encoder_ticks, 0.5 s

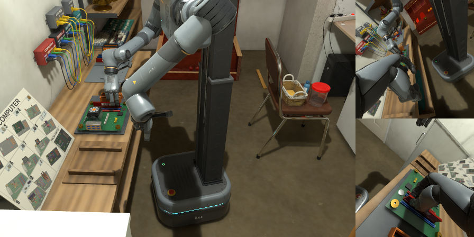R joints 8 36 -50 117 44 -56 -26, 384 -13 62, 2 3 -100, 20 98 4, 1, tips 16 38 123, 24 56 125, 6 55 124, -13 42 57. L joints 9 114 -49 122 147 -44 -110, 287 380 156, 0 0 -100, 1 100 0, 16, tips 17 -24 108, 26 -69 109, 6 -44 75, -13 -40 66. Torso joints 763. Base. Camera 366 1248 872, -18 -78 -60, -97 23 0
2135,2457,1479,3376,2545,1415,1751,1,16,38,123,24,56,125,6,55,124,-13,42,57,2148,3349,1489,3435,3724,1543,797,16,17,-24,108,26,-69,109,6,-44,75,-13,-40,66,763,0,0,2048

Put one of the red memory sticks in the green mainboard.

2134,2456,1478,3373,2544,1418,1749,0,20,61,112,23,42,119,6,44,119,-13,41,58,2148,3349,1489,3435,3724,1543,797,16,17,-24,108,26,-69,109,6,-44,74,-13,-40,66,763,0,0,2048
